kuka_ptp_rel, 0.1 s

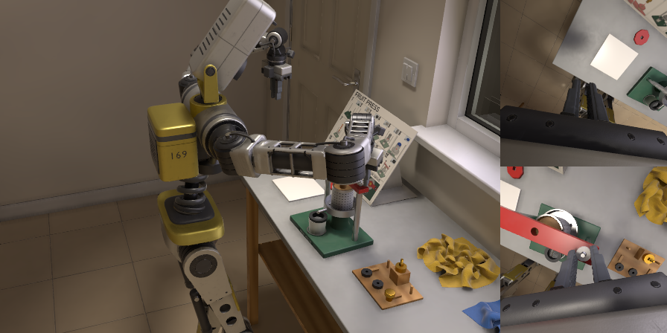R joints 107 52 -107 112 -85 68 20, 447 -173 238, 19 19 -96, 64 -77 -3, 22. L joints 95 73 -73 113 -80 109 61, 370 335 322, 0 0 -100, 33 -94 0, 12. Torso joints 464. Base. Camera -305 -1435 1074, 27 83 -48, 95 -31 -1

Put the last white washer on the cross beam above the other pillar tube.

R: PTP_REL {A1 -0.26, A2 0.03, A3 -0.13, A4 0.08, A5 -0.32, A6 -0.26, A7 0.09}
R: GRIP(18.9)
